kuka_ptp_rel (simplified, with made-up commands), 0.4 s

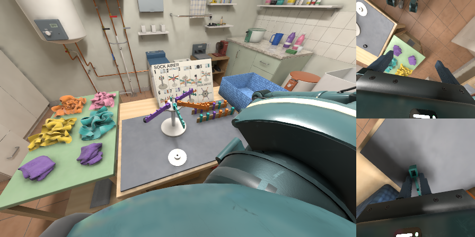R joints 90 113 -118 89 -89 62 -156, 177 -649 26, 0 0 -100, 75 66 0, 21. L joints -26 142 60 87 -44 108 -138, 387 228 506, 0 0 -100, 0 100 0, 110. Torso joints 440. Base. Head -42 44. Camera 90 -55 542, 54 -48 -69, -67 -74 0

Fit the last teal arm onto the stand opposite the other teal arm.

R: PTP_REL {A1 0.00, A2 -0.15, A3 -0.21, A4 -0.15, A5 0.09, A6 -0.21, A7 -0.03}
R: GRIP(0.0)
